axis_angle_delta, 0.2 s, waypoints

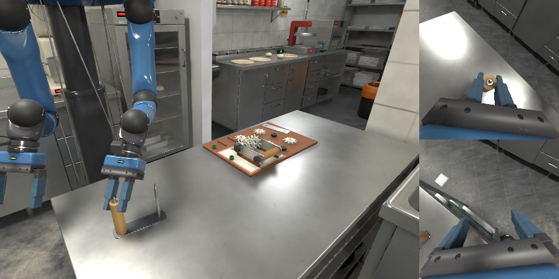R 397 -361 97, 35 -40 -85, -75 -66 0, 94. L 574 -187 90, 40 -56 -72, -81 -58 0, 26. Base. Camera 1068 -338 509, -65 62 -45, 69 72 1

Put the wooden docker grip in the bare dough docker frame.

right position: 0.0 0.0 0.0
left position: 0.0 0.0 -0.1; gripper: 4.4
base: 0.0 0.0 0.0
